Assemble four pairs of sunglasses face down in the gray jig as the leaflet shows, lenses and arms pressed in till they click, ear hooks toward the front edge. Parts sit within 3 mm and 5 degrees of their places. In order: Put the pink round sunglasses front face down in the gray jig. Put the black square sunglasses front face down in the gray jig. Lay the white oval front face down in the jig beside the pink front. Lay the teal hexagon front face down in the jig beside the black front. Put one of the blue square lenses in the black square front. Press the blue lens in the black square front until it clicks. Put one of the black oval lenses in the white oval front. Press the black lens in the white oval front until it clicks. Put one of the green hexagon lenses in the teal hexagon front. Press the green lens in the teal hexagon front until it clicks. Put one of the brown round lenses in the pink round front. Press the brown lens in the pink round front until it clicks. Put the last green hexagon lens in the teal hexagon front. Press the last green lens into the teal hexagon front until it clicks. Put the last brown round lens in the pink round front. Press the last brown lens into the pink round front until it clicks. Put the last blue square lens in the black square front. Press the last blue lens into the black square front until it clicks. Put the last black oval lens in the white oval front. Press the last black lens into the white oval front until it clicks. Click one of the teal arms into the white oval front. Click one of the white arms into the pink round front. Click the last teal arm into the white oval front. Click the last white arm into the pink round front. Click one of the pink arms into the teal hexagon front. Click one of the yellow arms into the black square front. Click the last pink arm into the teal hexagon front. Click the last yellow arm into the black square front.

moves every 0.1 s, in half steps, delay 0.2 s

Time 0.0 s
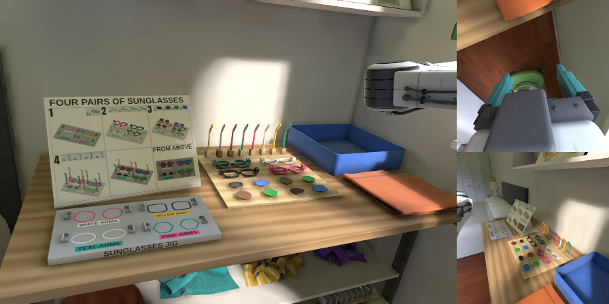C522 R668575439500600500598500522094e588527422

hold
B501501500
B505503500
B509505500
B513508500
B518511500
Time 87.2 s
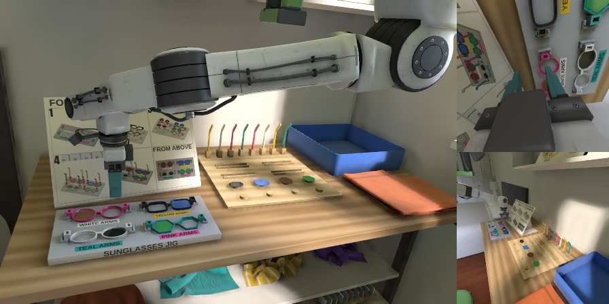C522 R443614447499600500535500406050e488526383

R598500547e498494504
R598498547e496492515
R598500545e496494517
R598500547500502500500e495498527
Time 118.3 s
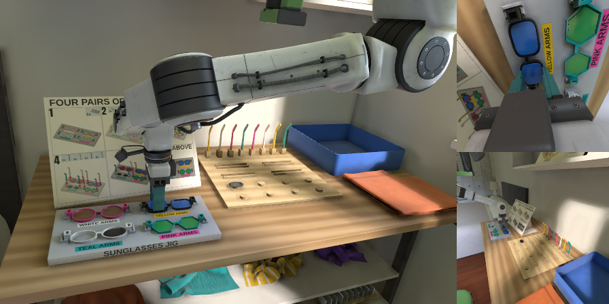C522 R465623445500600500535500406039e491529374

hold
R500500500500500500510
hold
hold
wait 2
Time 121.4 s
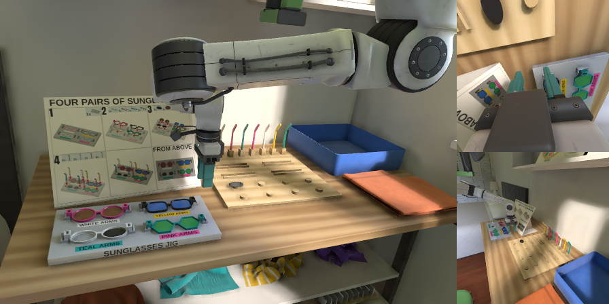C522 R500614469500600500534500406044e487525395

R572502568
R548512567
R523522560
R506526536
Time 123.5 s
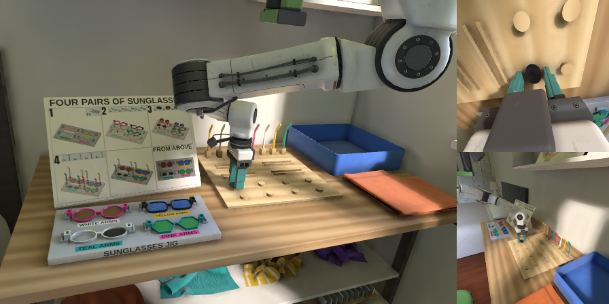C522 R519625488500600500533500406044e490535418

R500498498500500500486
hold
hold
hold
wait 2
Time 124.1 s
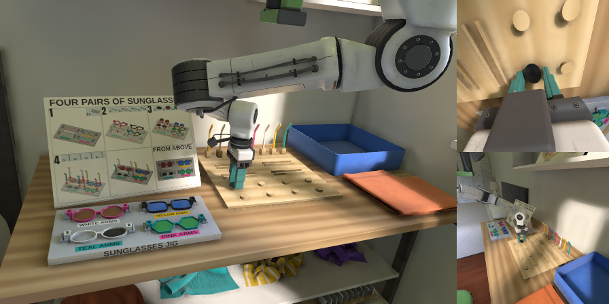C522 R519625488499600500533500406034e490535418

R502496500
R502480500500500500495
R499460494
R490450469
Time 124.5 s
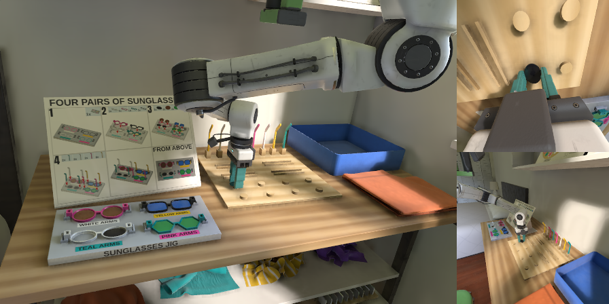C522 R520623488499600500533500406033e490534417

R483452440
R470470417
R459490408
R443500412e499476403
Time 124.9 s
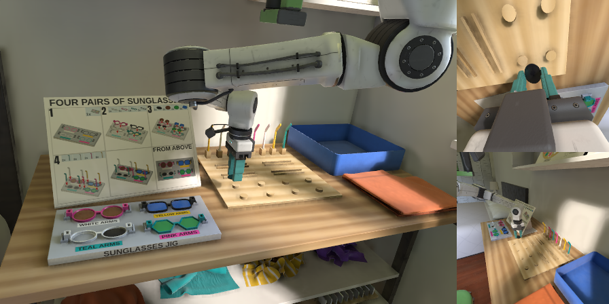C522 R515614477499600500533501406033e487528404

R430500420
R419500429500498500500
R416500431
R416498433500498500500
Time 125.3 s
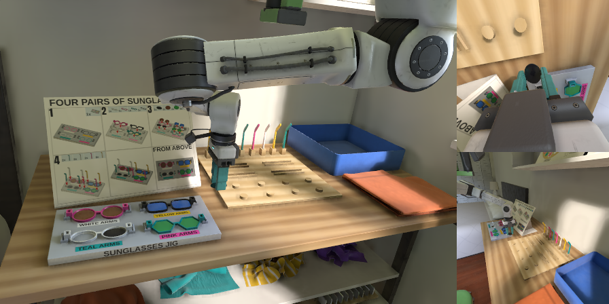C522 R501614460500600500533500406033e487523385

R416500433e513482442
R414500435e514484448
R414498433
R416500433500498500500
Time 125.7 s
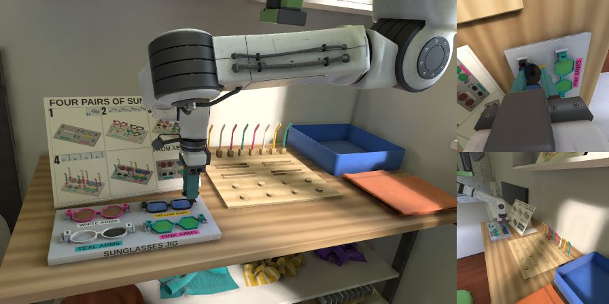C522 R482614445500600500534500406033e490520371

R416500435
R416500435
R414500433e510500479
R416500433
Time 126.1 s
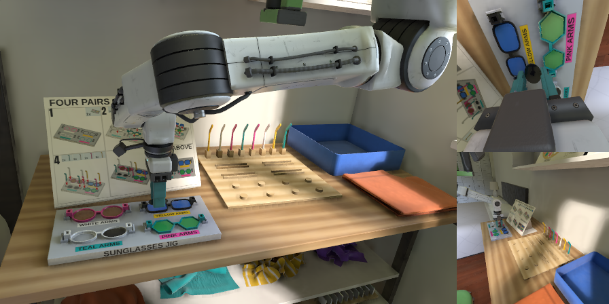C522 R463614431500600500535500406033e494521363

R416498433498498502500
R416500433
R418502435e499514506
R427512444e496518515
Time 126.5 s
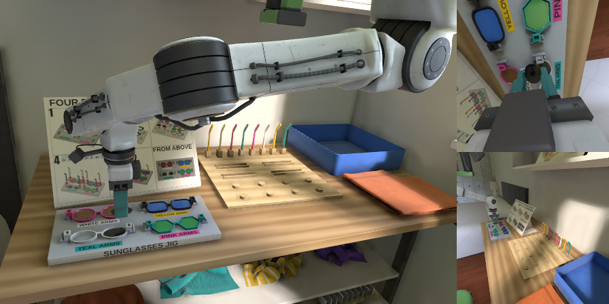C522 R444614417500600500536500407033e495523361

R442520454e494522519
R467524476
R489522491500498502500
R500516500
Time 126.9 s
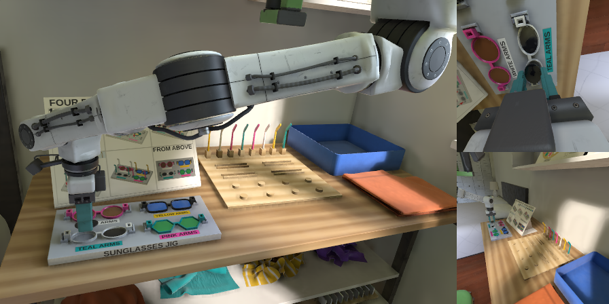C522 R432618408500600500536500407033e494527364

R500508500500500500500
hold
hold
hold
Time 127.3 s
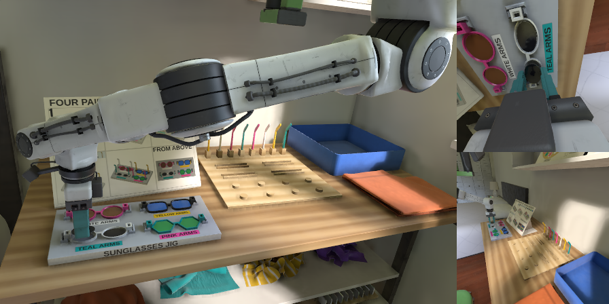C522 R431620408500600500536500407033e494529365

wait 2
R502504500
R502508498500502500500
R502510498
R500510500
R500510502
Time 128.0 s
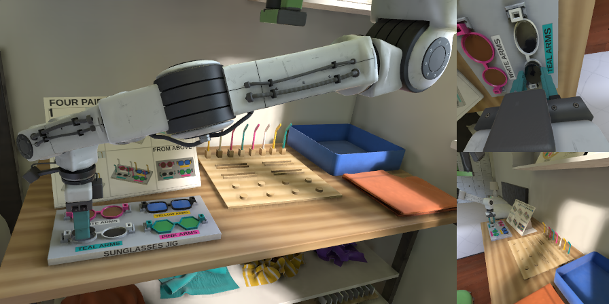C522 R432621407500600500536500407033e494530365

R500508500
hold
hold
R500500500500500500510
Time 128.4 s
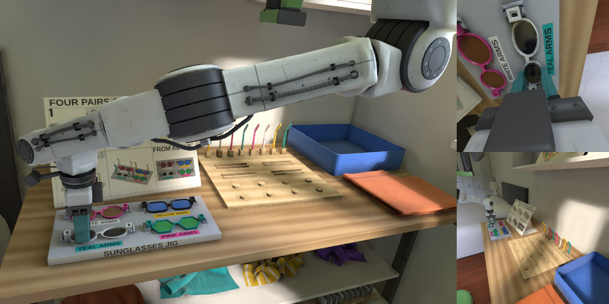C522 R432623407500600500536500407033e494531365

hold
hold
hold
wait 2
R502500498
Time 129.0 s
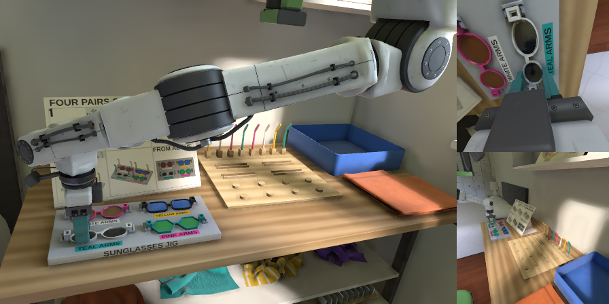C522 R431623407500600500536500407043e494531365

R507496487
R511492477
R513496472
R511506475
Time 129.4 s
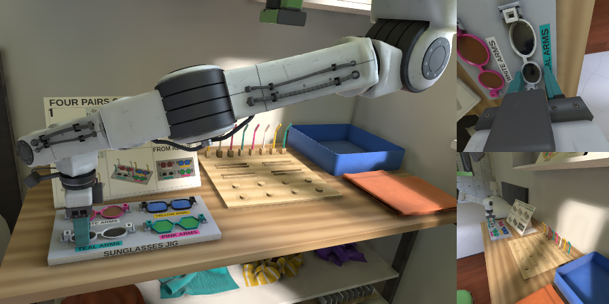C522 R433623405500600500536500407043e495531362

R508512485
R504514496
R500516500
R500520500
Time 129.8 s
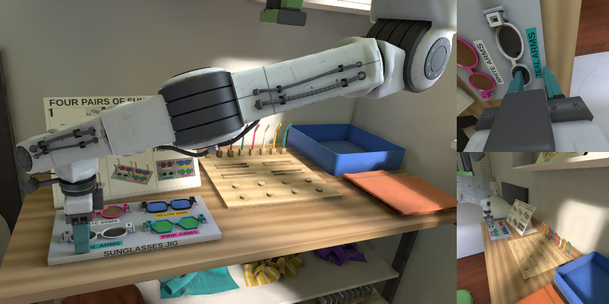C522 R434624401499600500536500407043e497531359

hold
R502518500
hold
hold
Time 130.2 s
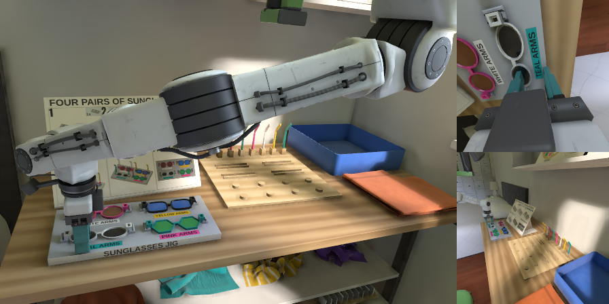C522 R434624401499600501536501407043e497532359

R502496498498500498483e493488505
R504474502498498498500
R518448520498492498500
R539434540498486500500
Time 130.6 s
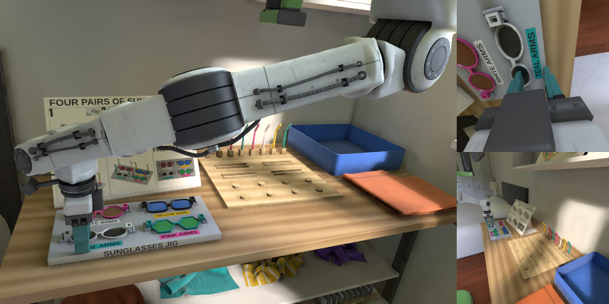C522 R434622402500600501536501407043e497529359

R559450558500480500500
R573470572500474498500e498466496
R577480578500470498500e491472509
R578482580502470498500e490480515
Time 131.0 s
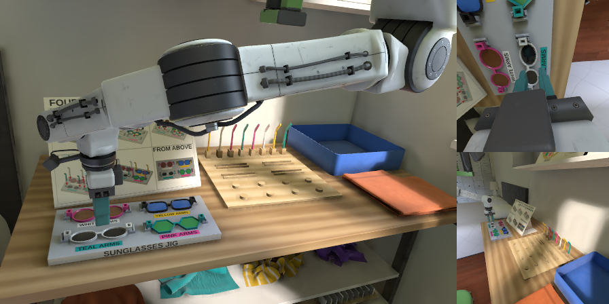C522 R446612413500600500549500413026e497521356

R578482580502472498500e488482519
R578482580500472500500
R579482577500470500500
R577482578502470498500
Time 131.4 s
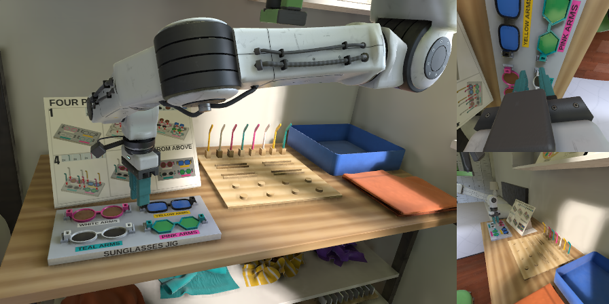C522 R463608430500600501567501426026e494516360

R578482580502472498500e479494549
R578484580500472498500e478490553
R577482578500470500500e479494559
R577482578502470500500e481502563
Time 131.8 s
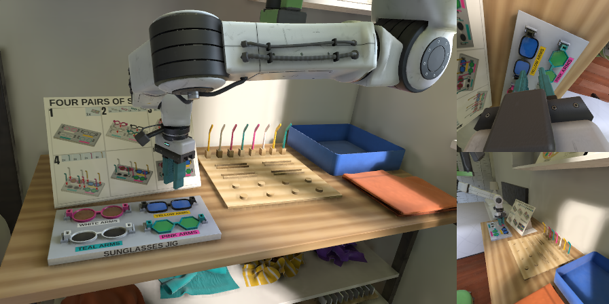C522 R481604447500600501581501442026e490514370

R577482578502472500500e485522562
R577482578502470498500e488532568
R576484582502470498500e490544574
R570482584500472500500e495552581
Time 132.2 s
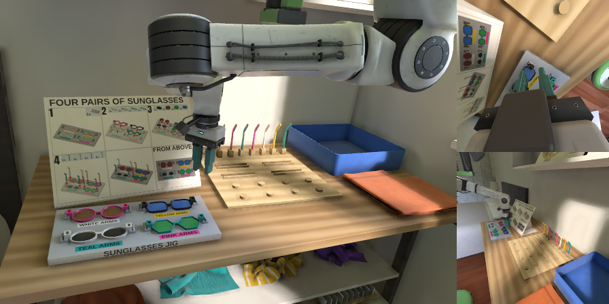C522 R498600463500600502592501461026e487518384

R563482589500470500500e497534593
R555482594500470500500
R548484597500472500500
R540482602502472500500
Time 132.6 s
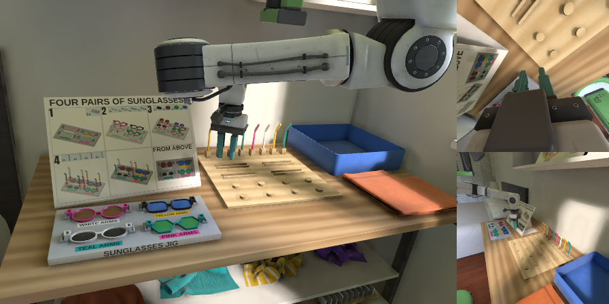C522 R512597482500600502598501483026e486525404

R538482602502470500500
R540482602502470500500e522494602
R540482602502472500500e530492605
R536482605502472500500e536494601
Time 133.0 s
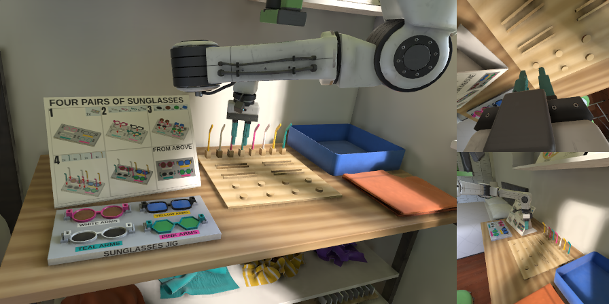C522 R521593504499600502600501505026e491525427

R534482605502472500500e541492596
R530484605502474500500e550492597
R520486606502478500500e555492592
R506490606502484500500e558492584
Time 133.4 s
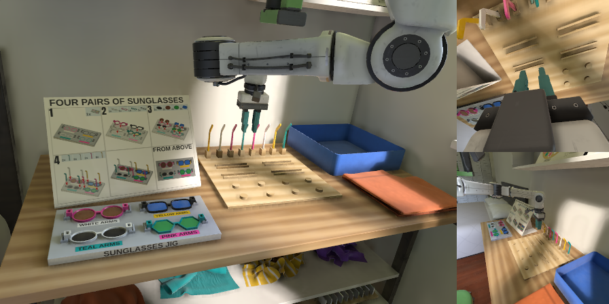C522 R529589527499600502597500525026e500524449

R489494598502490502500
R477498581
R478504555
R484508532
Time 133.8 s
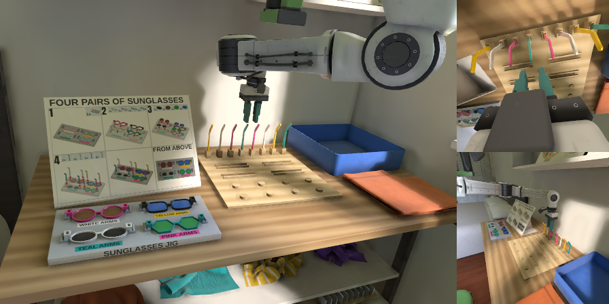C522 R529588548499600502594500534026e514523466

R492508515
R496504504
R498502500
hold
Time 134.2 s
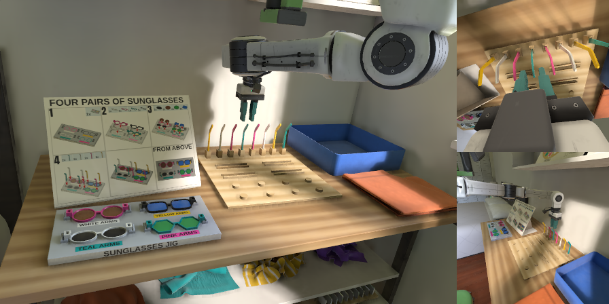C522 R527590552499600503594500533026e517523469

hold
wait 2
R500514500500500498500
R500530502
R500550502
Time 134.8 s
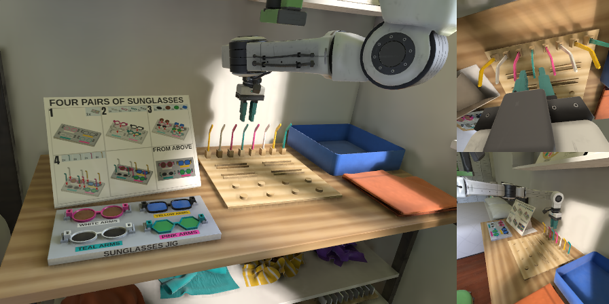C522 R527591552499600503594500533026e518524469

R500560502
R500566500
R500560502
R500546502e515518508
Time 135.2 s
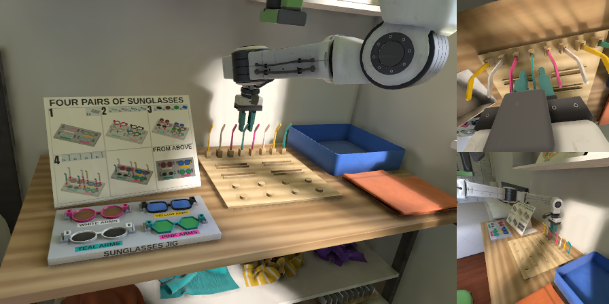C522 R527603553500600503594499533026e521531470

R500530500e509510507
R498514500e504504502
R500504500
hold
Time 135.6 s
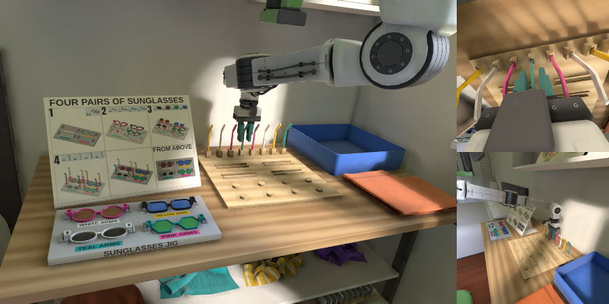C522 R527611553499600503594500533026e523534471

hold
R500498500500500500475
hold
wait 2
R500500498
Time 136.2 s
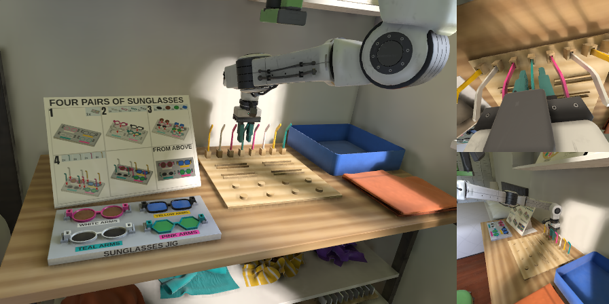C522 R527611553499600503594499533017e523534471

hold
R500498498
R500488500
R500474498
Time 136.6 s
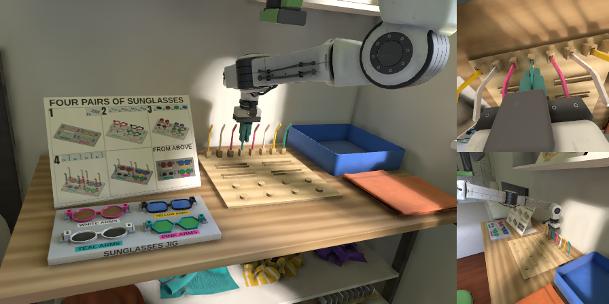C522 R527611553499600503594499533008e523534470

R502458498
R501452494
R507456473
R512468448
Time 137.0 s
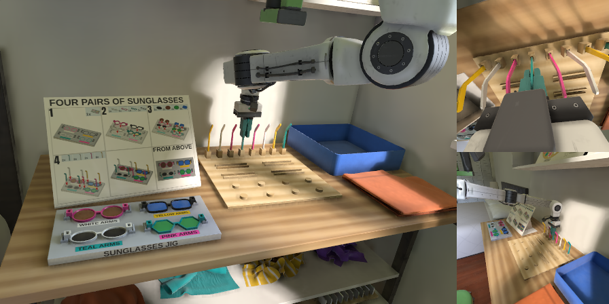C522 R527603552499600503594500533008e520530469

R509484420e436494437
R501494401e430496420
R488500393498500498500e436504413
R478500394e443506410
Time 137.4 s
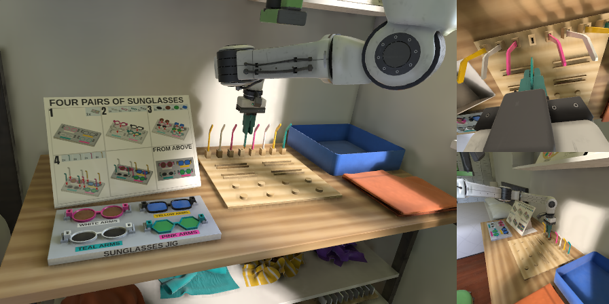C522 R528599537499600504594500533008e506529456

R472500395e449502405
R469500393e454500403
R470502395e460498400
R470502395
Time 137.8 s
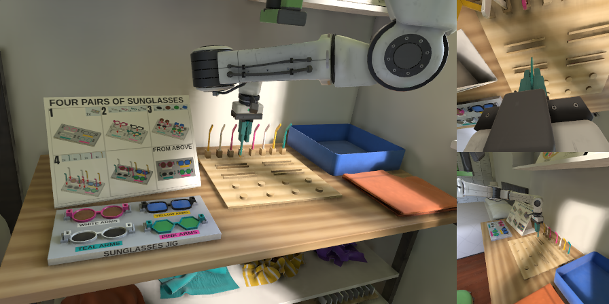C522 R522599514499600503594500533008e494529435

R468500395
R468500395498498498500
R468500395e486490395
R466500397e492486394
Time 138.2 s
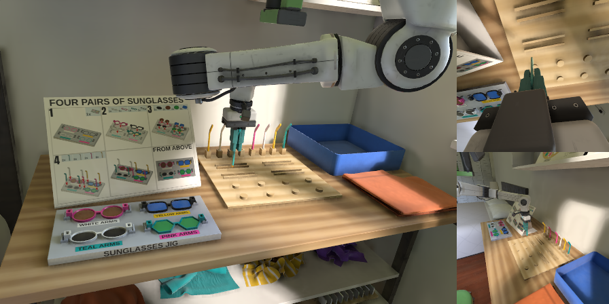C522 R515599492500600503594499534008e488529413

R455500405498500500500
R441500412
R428498420
R421500427
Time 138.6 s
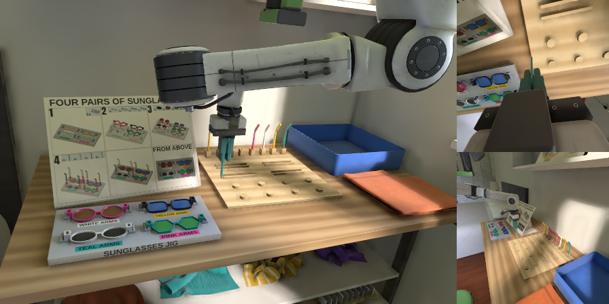C522 R505599471500600502594499534008e487527390

R419500429e514486430
R419500431498498500500e515484436
R417500429e517488440
R417500429e518490446
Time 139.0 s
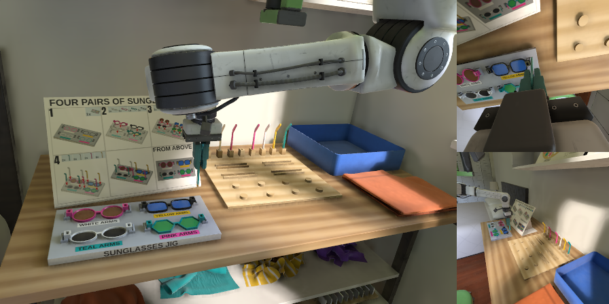C522 R487599456500600502594499534008e490524374

R419498431e517492454
R419498431e516494462
R417500429e516496464
R417500429e513498472
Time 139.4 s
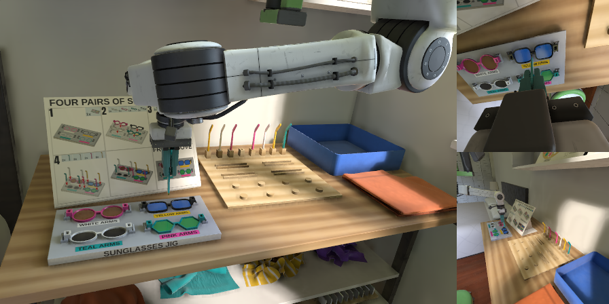C522 R469599441500600501594499535008e494523363

R419500431e510496479
R419500431498498500500
R417500429
R419498429
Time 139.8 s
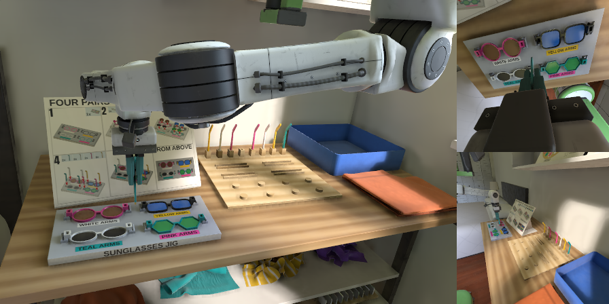C522 R451599426500600501594499535008e496522359

R419498429
R422500433e493500513
R429506440e488498521
R442510450
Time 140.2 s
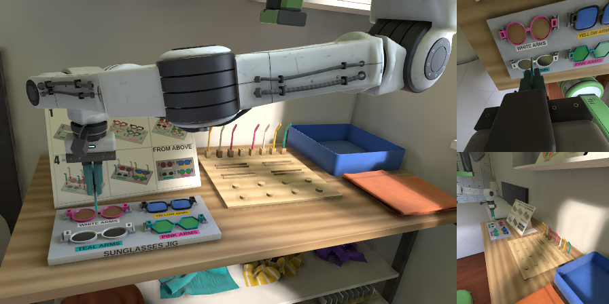C522 R433599411501600501593499536008e495523360

R467516472
R487518489
R496514500
R500508500
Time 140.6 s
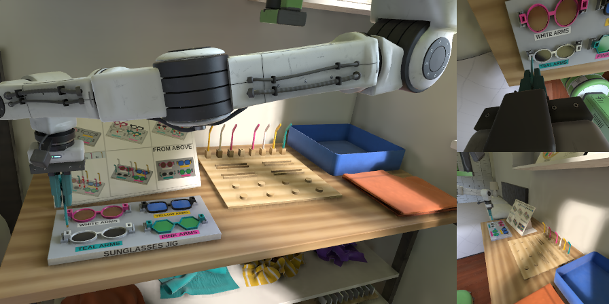C522 R424602404500600501593499536008e494525363

hold
hold
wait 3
R502504498
R504508498500500498500
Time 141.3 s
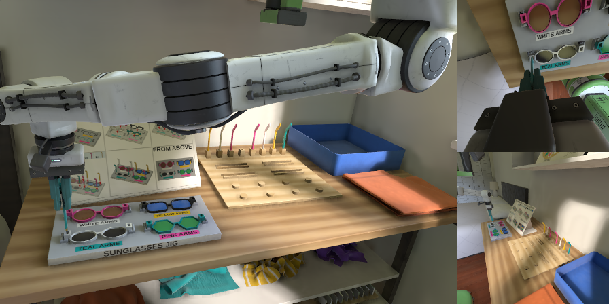C522 R424603404500600501593500536008e494526364

R502510498
R500510500
R500510500
R502510500
